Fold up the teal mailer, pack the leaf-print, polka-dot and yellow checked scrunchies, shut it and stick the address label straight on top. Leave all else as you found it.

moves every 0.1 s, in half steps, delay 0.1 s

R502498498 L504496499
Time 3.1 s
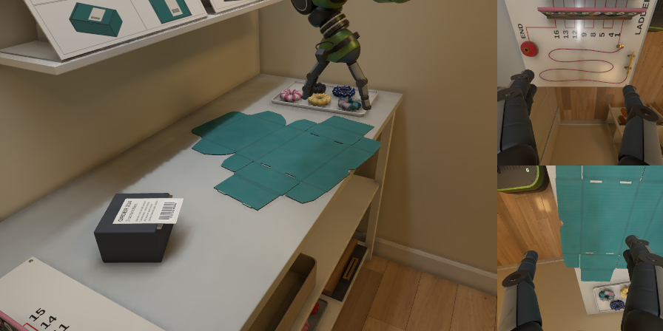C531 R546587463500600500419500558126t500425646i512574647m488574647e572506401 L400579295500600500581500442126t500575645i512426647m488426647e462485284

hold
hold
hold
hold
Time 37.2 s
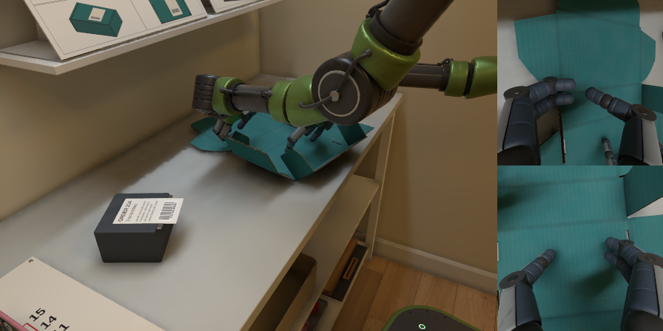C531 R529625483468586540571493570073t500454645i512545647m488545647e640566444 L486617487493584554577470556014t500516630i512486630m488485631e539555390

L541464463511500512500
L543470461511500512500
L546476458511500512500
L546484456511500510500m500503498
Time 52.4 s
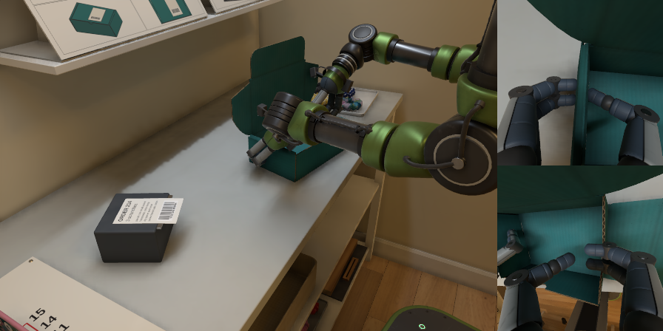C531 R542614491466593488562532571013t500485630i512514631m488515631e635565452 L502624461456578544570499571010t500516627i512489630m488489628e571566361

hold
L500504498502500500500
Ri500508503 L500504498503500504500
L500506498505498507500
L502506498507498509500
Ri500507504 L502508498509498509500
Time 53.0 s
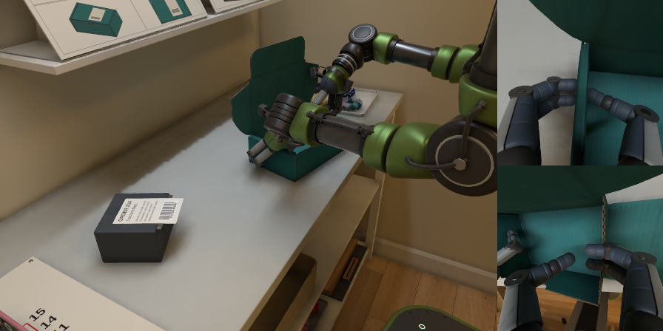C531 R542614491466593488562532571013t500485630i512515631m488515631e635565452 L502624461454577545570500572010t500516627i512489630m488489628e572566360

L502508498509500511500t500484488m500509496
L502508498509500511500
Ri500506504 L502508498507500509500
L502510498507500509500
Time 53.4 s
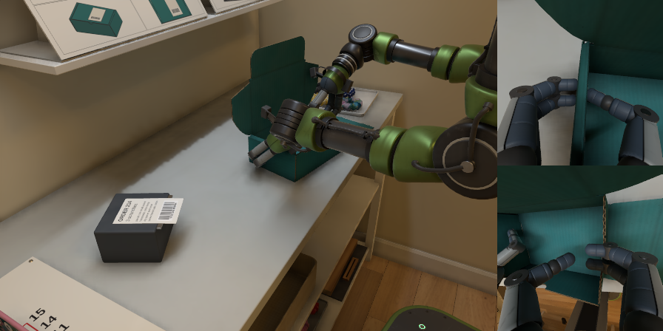C531 R542614490466593488562532571013t500485630i512515631m488514631e635565452 L502624461449572547569501572009t500515626i512490630m488489627e573566359

L502510500505500507500
hold
Ri500506504 L502510500505500505500t500485490i500515492m500508497
hold
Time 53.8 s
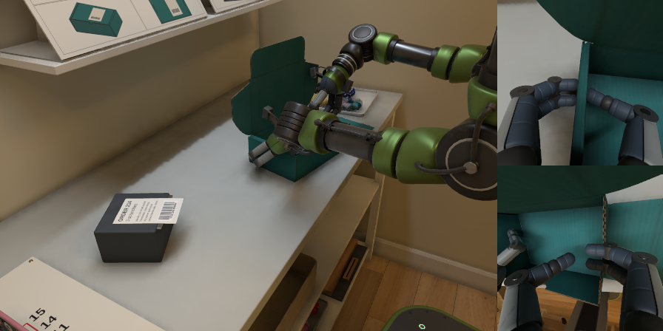C531 R542614490466593488562532571013t500485630i512515631m488514631e635565452 L502624461447571548568502573008t500515626i512490630m488490627e574566358

Ri500505504
hold
hold
hold
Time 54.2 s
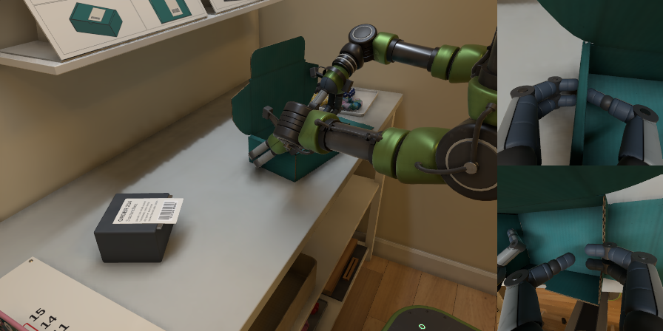C531 R542614490466593488562532571013t500485630i512514631m488514631e635565452 L502624461447570547568501573008t500515626i512491630m488490627e574566358

Ri500506504 L504510501507502507500
L504512501509500509500
L504514501511500512500i500515490
Rm500502500 L502514498510500513500
L504516499512500516500
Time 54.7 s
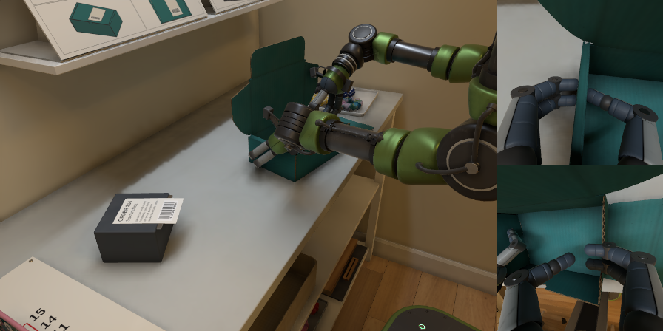C531 R542614490466593488562532571012t500485630i512514631m488514631e635565452 L502624461446570548568502574007t500514626i512491630m488490627e574566358

L504516499514500516500t500485491i500516491m500509496
L504518501516502518500
Rm500501501 L504520501516502518500
L506522499518500515500t500486490i500516490m500510496
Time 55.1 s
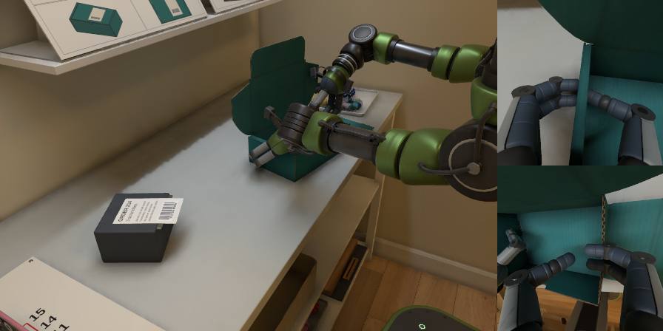C531 R542614491465593488562533571013t500485630i512514631m488515630e635565452 L501624461443567547567505574004t500512626i512492630m488491627e574566357

L506524499
hold
Ri500507504m500501502
L506530497516496504500
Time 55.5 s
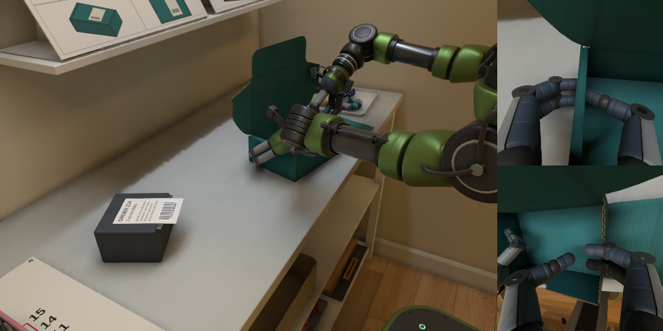C531 R542614490466593488562532571012t500485630i512514631m488515630e635565452 L501623461441564549568507573003t500511626i512491631m488491628e575566357

hold
hold
hold
Lt500489493i500514492m500508496
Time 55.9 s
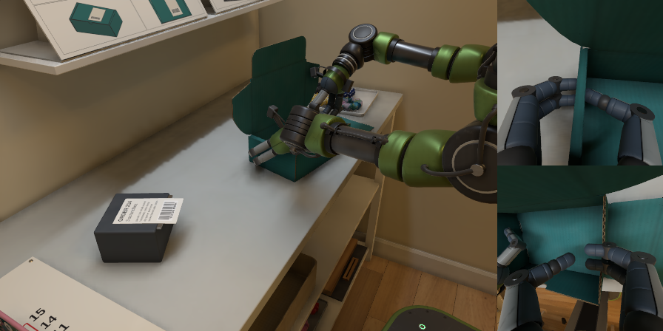C531 R542614490466593488562532571012t500485630i512514631m488514630e635565452 L501622462441563550568506573003t500511626i512491631m488491628e575566356

Ri500507503 Lt500496498i500505498m500503499
Rm500503502 Lt500501500i500499500m500499500
Ri500506503 Lt500502500i500498500m500498500
Lt500503500i500497500m500497500
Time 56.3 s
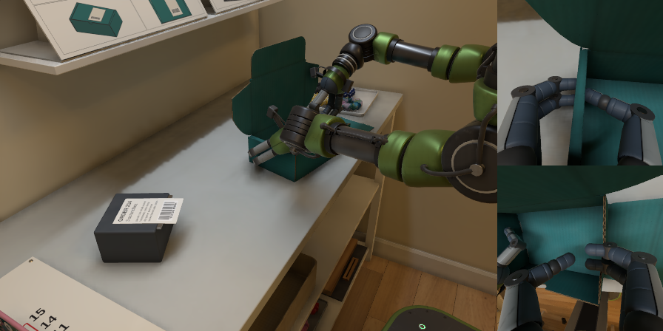C531 R542614490466593488562532571013t500485630i512515631m488514630e635565452 L501623462440563550568507573005t500512626i512490632m488490628e575566357

Lt500504500i500496500m500496500
Ri500505503 Lt500511502i500487499m500490502
Rm500504502 Lt500512502i500489499m500490502
Ri500504503 Lt500507502
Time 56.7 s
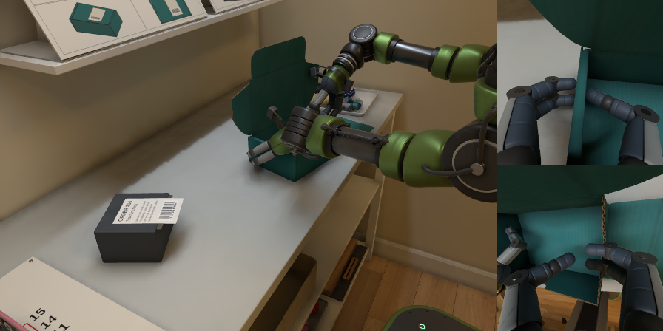C531 R542614491466593487562533571013t500485630i512515631m488514631e635565452 L501623462439562549567506574015t500517627i512485632m488486628e575566357

Lt500502501i500497499
Ri500504502 Lt500499501m500498501
Ri500504502
hold
hold
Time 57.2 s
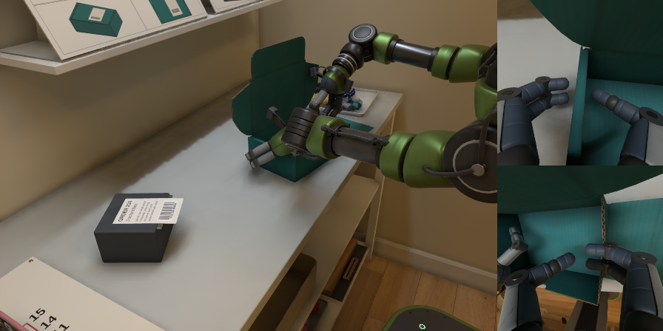C531 R542614491466593487562533571013t500485630i512515631m488514631e635565452 L501623461440563549567505574029t500524629i512477630m488478631e575566356

Ri500503502
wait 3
L508524499
L510524501
Rm500503501 L512524504
L513524506
L513524506
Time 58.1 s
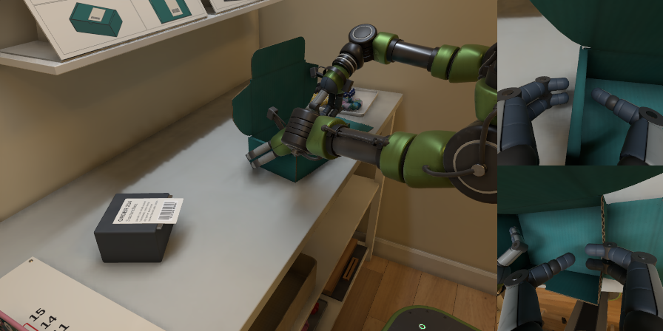C531 R542614491466593487562533571013t500485630i512515631m488515631e635565452 L501623461440563549567505575029t500524629i512477630m488478631e575566356

Ri500503502 L513524506
L513522508
L513522508
hold
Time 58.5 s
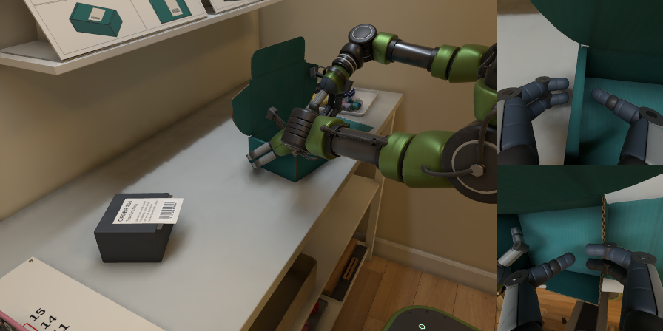C531 R542614490466593487562533571013t500485630i512515631m488515630e635565452 L502624462442564550567503574029t500524629i512477630m488478631e575566356

Ri500503502
Rm500502502
hold
hold
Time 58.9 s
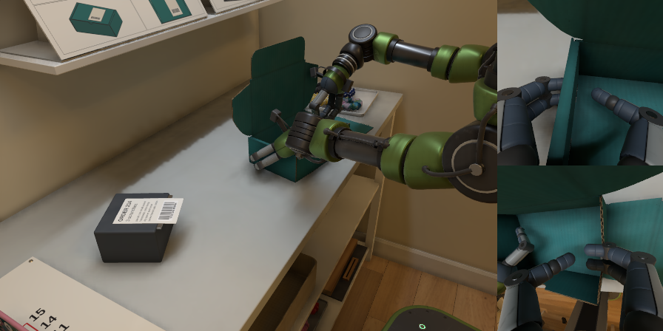C531 R542614491466593487562533571012t500485630i512514630m488515630e635565452 L503625463440562550566503575029t500524629i512477630m488477631e575566356

hold
R497510494 L501498496503504496500
R491506489i500504502 L497488492497506490500
R488504486 L491476489492508483500
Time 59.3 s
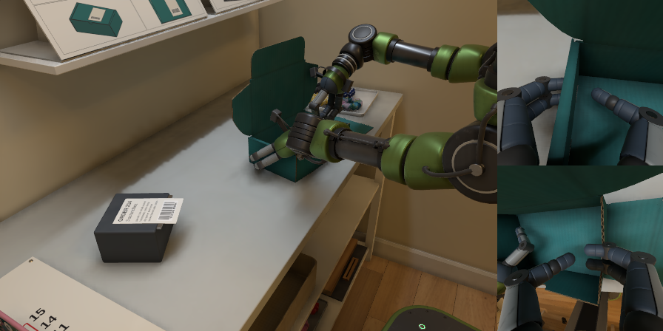C531 R542614491466593487562533571012t500485630i512514630m488515631e635565452 L503625463440562550566503575029t500524629i512477630m488477631e575566356

R486498484m500502502 L487466488490508481500
R489488488498498502500 L491472489492506485500
R495474493t500496500i500508502m500505501 L493484491
R504458503t500487500i500517501m500513500 L488494484
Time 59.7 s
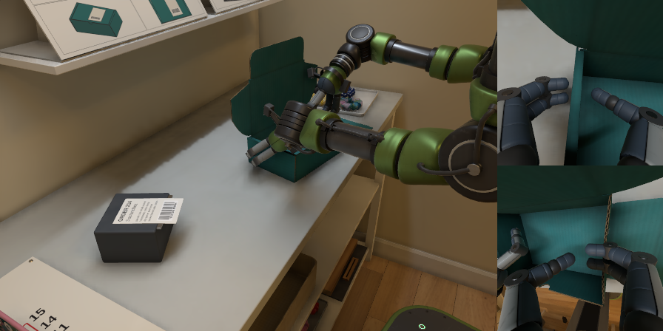C531 R540614489466593487562533571014t500485630i512516631m488516632e635565452 L502621461448569549569501572030t500524629i512477630m488477631e575566357

R517450510t500485500i500514499m500513499 L477498475
R538468519500502500500i500508498m500510498 L469502464
R559496528500504498500 L467502461
R577528547503506496500 L472504468
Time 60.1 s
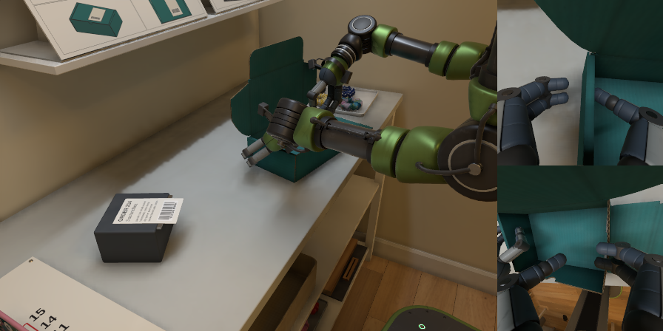C531 R541608490465593486561534571041t500471630i512530631m488528632e635565452 L499621458449571549570500572030t500524629i512477630m488477631e575566357

R588548566503508494500 L483502480
R590560585503508490500
R586566596502508488500 L497498496t500505500i500496500m500496500
R580570599502508486500 L504490503498500498500t500510500i500492500m500492500
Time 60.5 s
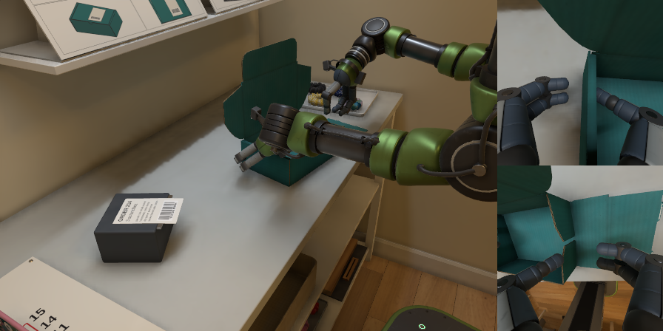C531 R553613499467594488565532569043t500469630i512530631m488530631e638565451 L495621455449571549570500572030t500524629i512477630m488477631e575566358

R572570594500506488500 L511478510t500509500
R551552569501504490500 L513458512497500496500t500505500
R531530540501502494500 L511442510497500496500t500501500
L507424505495500495500
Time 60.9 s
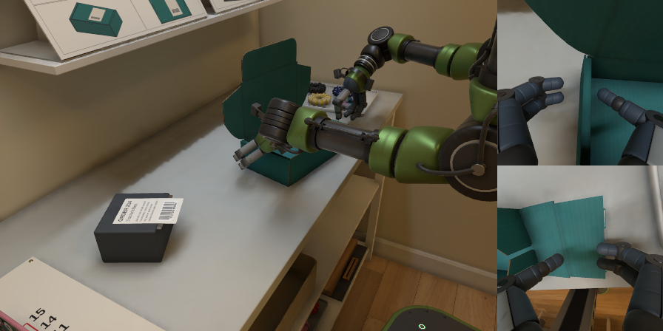C531 R564623513472595489569528567043t500469630i512530631m488530631e637564458 L496619456450572549570500572046t500533630i512470631m488470631e575566358

L506418501495498493500t500504504i500496504m500495504
L513432506492490487500t500512515i500487516m500487515
R500500498 L524452513489478480500t500509514i500490514m500490514
L534470519485470474500
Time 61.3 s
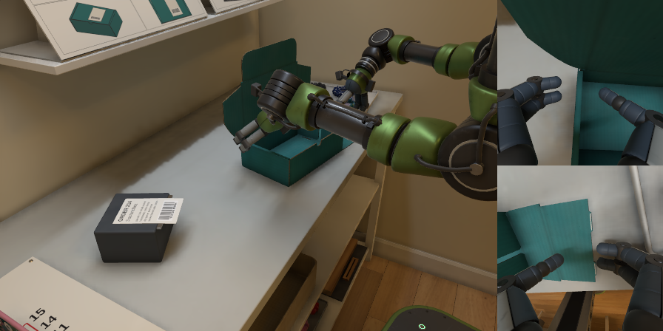C531 R566625515474596489569527567043t500469630i512530631m488530631e636564459 L497608456452575546569500573055t500537634i512465636m488465636e574566358

L540480521482466471500t500504505i500497504m500497504
L541484522482464469500t500503502i500498502
L541488522482464469500
L541490522484464470500
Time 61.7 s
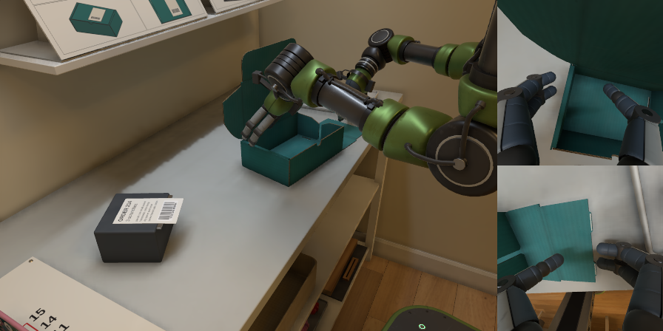C531 R566625515474596489570526567043t500469630i512530631m488530631e636564459 L503604459457585532556498583072t500545645i512456646m488456646e572566361

L541492522484464470500
L540492521482464469500
L540492521482464467500
L540492521482464467500
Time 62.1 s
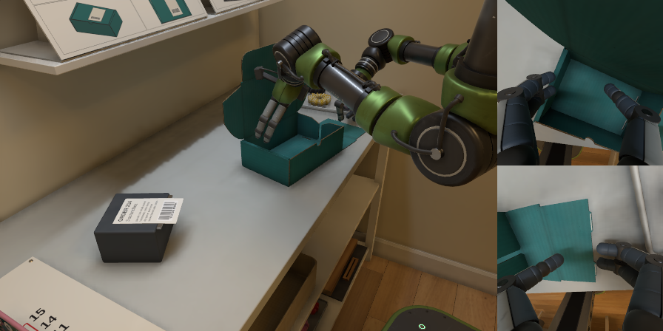C531 R566625515474596490570526567043t500469630i512530631m488530631e636564459 L509603462466593516539498592073t500545645i512456647m488455647e568566366

L538492521484466470500
L530492516489474478500
hold
hold
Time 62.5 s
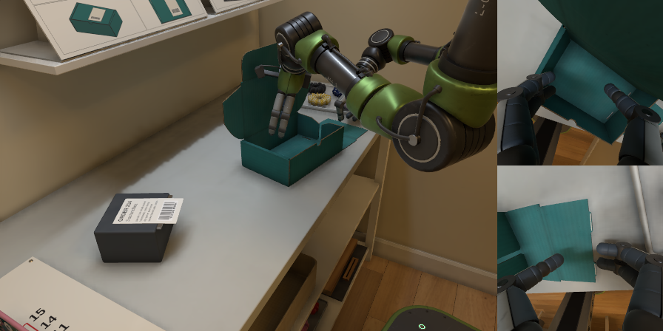C531 R566625515474596489570526567043t500469630i512530631m488530631e636564459 L515602465480598503522502598073t500545645i512456647m488455647e564565373

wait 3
L500500498
hold
L501500496
R498498500 L501502496
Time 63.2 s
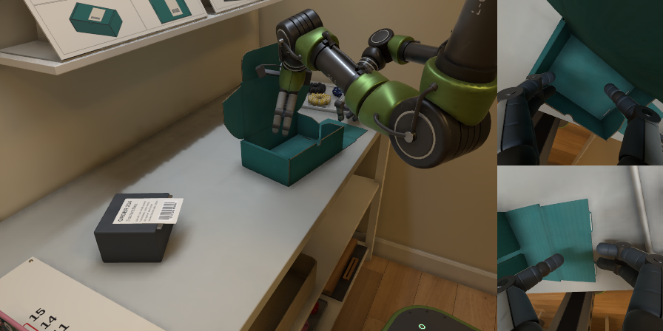C531 R566625515474596489570526567043t500469630i512530631m488530631e636564459 L516602466482598501519502598073t500545645i512456647m488455647e564565374

hold
hold
R500500498
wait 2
L509528493
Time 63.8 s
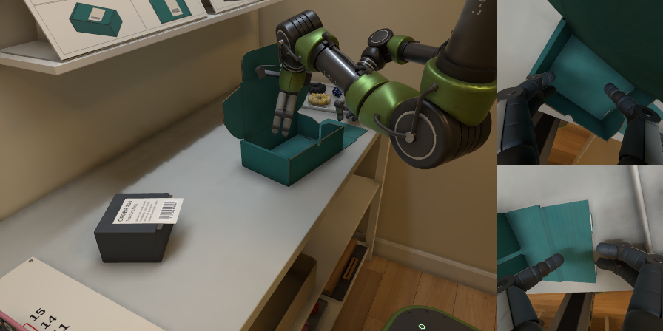C531 R566625515474596489570526567043t500469630i512530631m488530631e636564459 L516602466482598501519502598073t500545645i512456647m488455647e564565374

L515558490502498502500
L517588492
L512600498
L500594502500498500500
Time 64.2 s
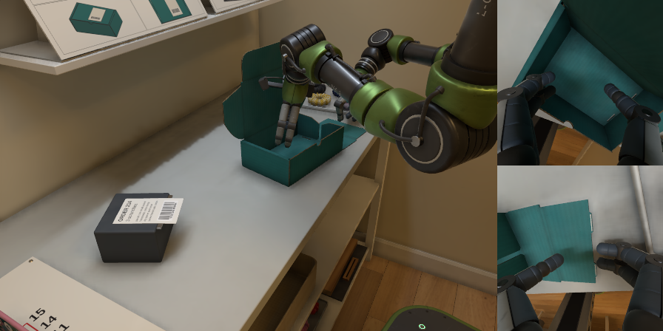C531 R566625515474596489570526567043t500469630i512530631m488530631e636564459 L518611465481598501518502598073t500545645i512456647m488455647e566565372

L489582505498500498500
R498506500 L485562504
R496514499 L490546501
R496518499500498500500 L496536499
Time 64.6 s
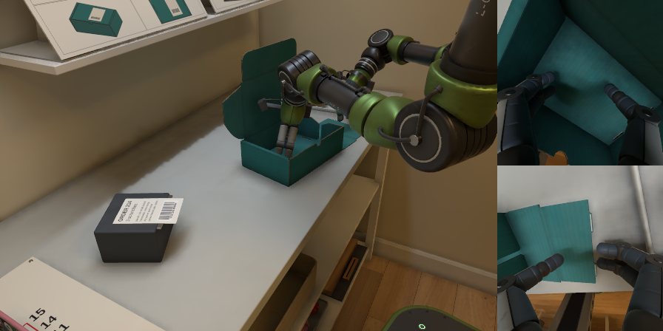C531 R566626515474596489570526567043t500469630i512530631m488530631e636564459 L516623466482598500518503598073t500545645i512456647m488455647e565565372

R496518499 L498528498
L500520498
R496508497
R491504493 Lm500502501
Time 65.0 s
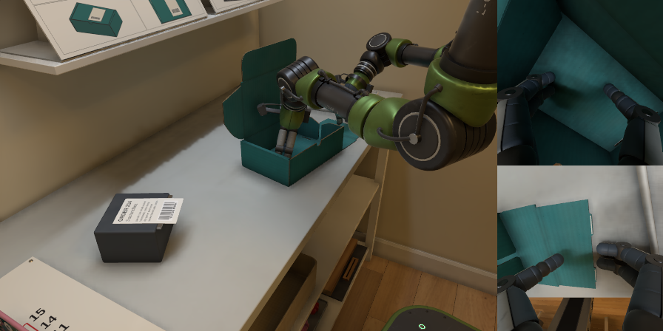C531 R565628515474596489569527567043t500469630i512530631m488530631e635564460 L516625466482598501518502598072t500544645i512456647m488454646e565565373

R485502488 Lt500502501m500503501
R486502486
R489498488m500500501 Lt500503501m500504501
R493490493 Lt500504501m500505501
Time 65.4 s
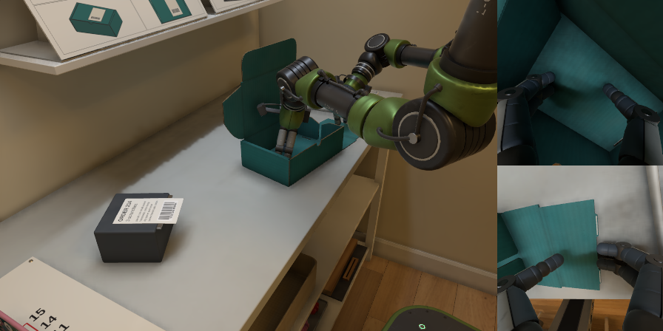C531 R564628514474596489569526567044t500469630i512530631m488530630e635564460 L516625466482598501518502598072t500543645i512456647m488453646e565565373

R495482493
R493468493498500502500m500497500 Lm500506501
R491454489495500505500 Lt500505501
R486442482490498511500m500494499 Lm500507501
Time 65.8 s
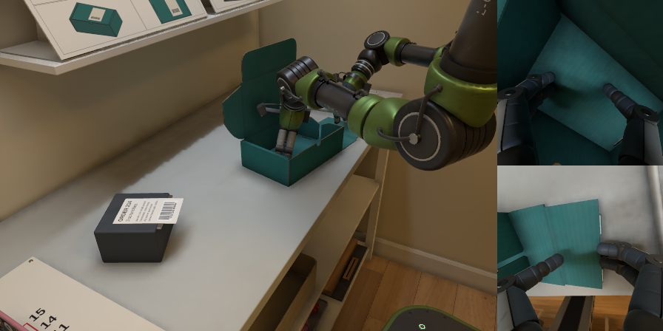C531 R563625513474596489569527567045t500469630i512530631m488534632e635564459 L516625466482598501518502598072t500543645i512456647m488453646e565565373

R479434475486498516500m500492498 Lt500506501
R470434466481496522500m500490498 Lm500508501
R467444463479498521500m500487497
R479466475m500486497 Lt500507500
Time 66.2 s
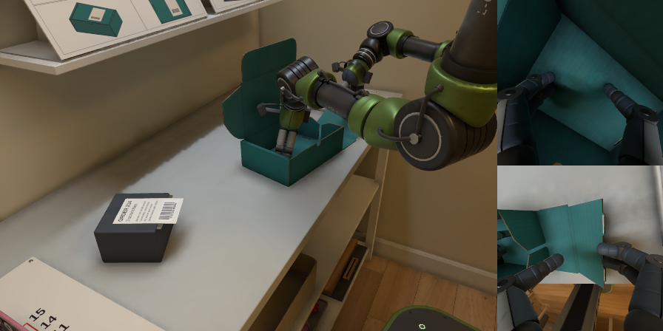C531 R560616511467593483566536566047t500469630i512530631m488538632e636564459 L516625466482598502518502598072t500544646i512456647m488453646e565565373

R495494495493500505500m500485497 Lm500509501
R519524521505502495500m500489499 Lt500507500
R537546539512502485500
R537568541517502482500m500497501 Lm500509501
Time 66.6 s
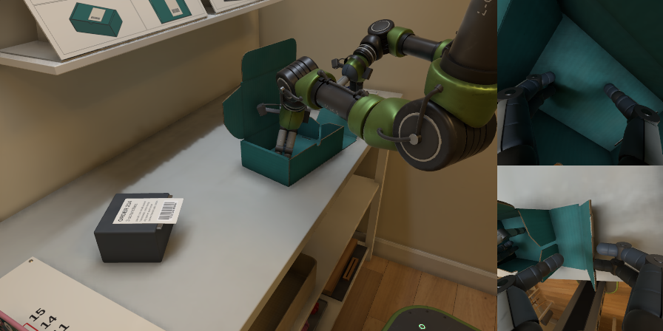C531 R560614510464591480565539565040t500469630i512530631m488524628e636564459 L516625466482598501518502598073t500545646i512456647m488455646e565565373

R528580530517502482500m500500502 Lt500506500
R516572518514502486500m500504502
R505552507m500507502
R487526488503502496500
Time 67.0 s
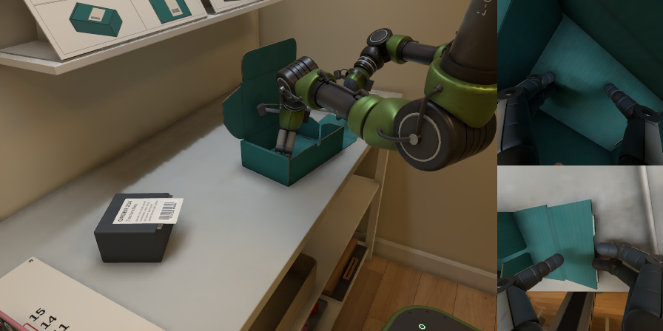C531 R564625515472595488568528567040t500469630i512530631m488524630e635564460 L516625466482598501518502598073t500545645i512456647m488455646e565565373

R472508470498500502500m500506501
R459494456495498505500m500505501
R456482452493496509500
R459466456488494513500
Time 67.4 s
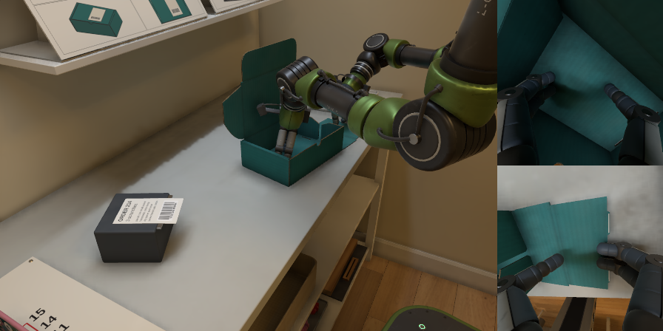C531 R561627511472595487568529567044t500469630i512530631m488530631e635564459 L516625466482598501518502598073t500545645i512456647m488455646e565565373

R465454461486492514500m500501500
R472442468483492518500m500499500 L500520498
R474436470481492522500 Lm500509501
R472426468480494528500 Lm500509502
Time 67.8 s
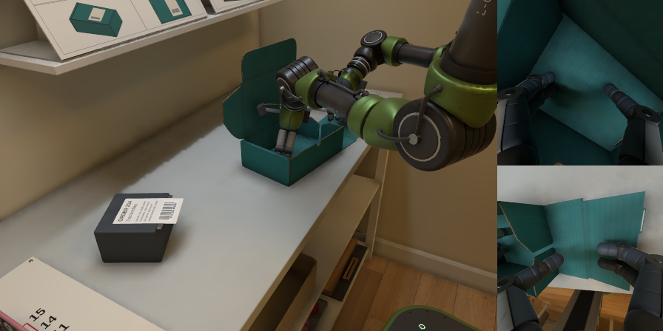C531 R555620505465592480563539567044t500469630i512530631m488531631e635564458 L516625466482598501518502598073t500545645i512456647m488455646e565565373

R469420464482494532500m500499500
R460418454485496534500
R453422445488494533500
R444434436488494533500
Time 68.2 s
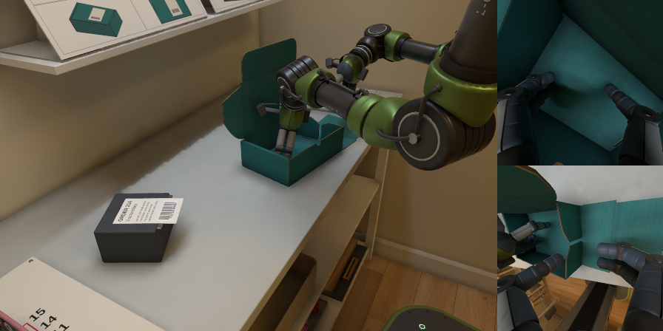C531 R550608499452583471554554565044t500469630i512530631m488530631e636564457 L516625466482598500518503598073t500546645i512456647m488455647e564565374

R439444429490494531500 Lm500509501
R433460425490494527500
R433474425493496523500 Lm500509500
R446486438 Lt500505501
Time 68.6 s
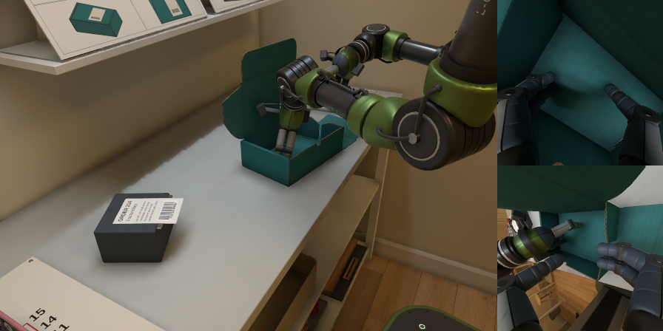C531 R541599488441573465542564564044t500469630i512530631m488530631e637565454 L516625466482598500518503598073t500546645i512456647m488455647e564565374

R465492463497500510500t500496502i500504502m500504502
R493486509497508504500t500494505i500506505m500506505
R519478553498518500500t500494505i500506505
R544470591498526498500
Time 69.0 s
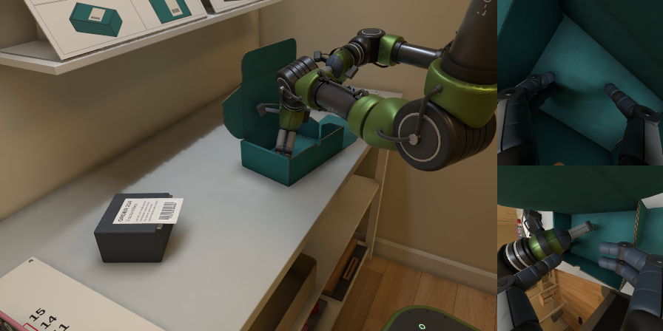C531 R535597483437569465540567562052t500465633i512534634m488534634e637565452 L516625466483598501518502598073t500546646i512456647m488456647e565565373

R562470613501530496500
R577482621505526495500 Lt500504500
R589496623507520495500
R597508620510514497500
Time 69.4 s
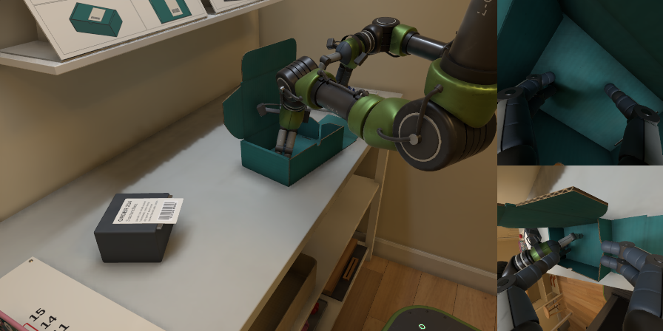C531 R545593499434571474549566556056t500463635i512536636m488536636e639565452 L516625466482598501518502598073t500546646i512456647m488456647e565565373

R599520616510510497500 Lm500509500
R591540603512508500500
R579564585510508499500
R556590562508506501500 Lt500504500
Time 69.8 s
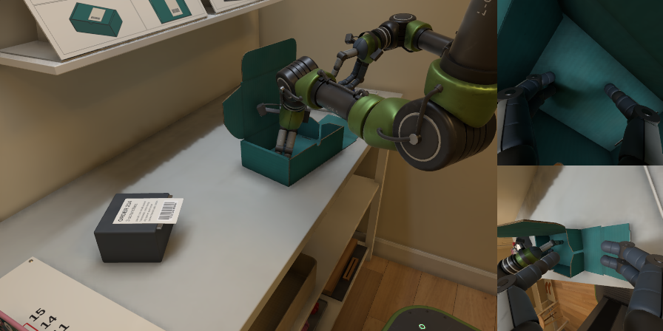C531 R559596517433572482553563557056t500463635i512536636m488536636e639565457 L516625466482598501518502598073t500546646i512456647m488455646e565565373

R537602539506506501500
R519582521504504501500
R509550509
Lm500510501
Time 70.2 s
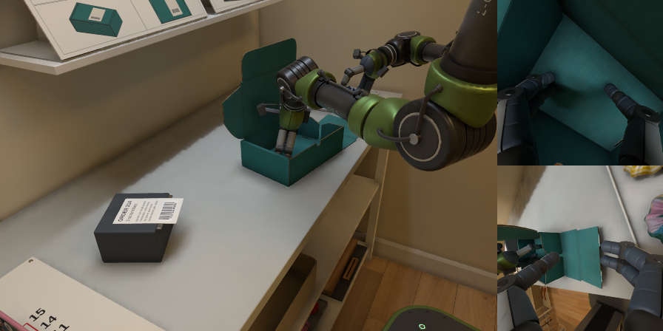C531 R566610523432572486554562557056t500463635i512536636m488536636e640564461 L516625466482598501518502598073t500546645i512456647m488455646e565565373

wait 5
R498502500 Lt500503500
R496502501 Lm500511500
Lm500511501
hold
